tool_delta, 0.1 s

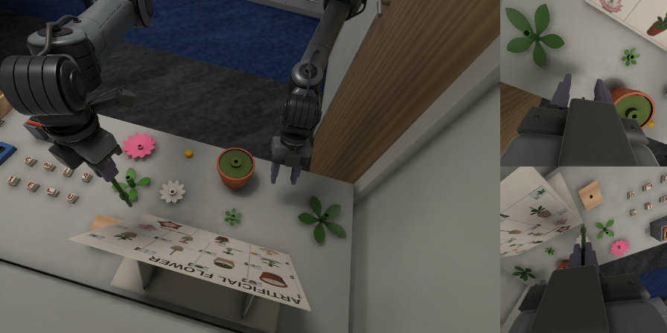R -229 456 253, -1 100 0, -87 0 49, 9. L 161 616 349, 0 95 -31, -100 0 -1, 46. Base. Camera 731, 9 85 52, 99 -11 0

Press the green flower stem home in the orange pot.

R455473497500499500491 L520450512500516500500 B500500500
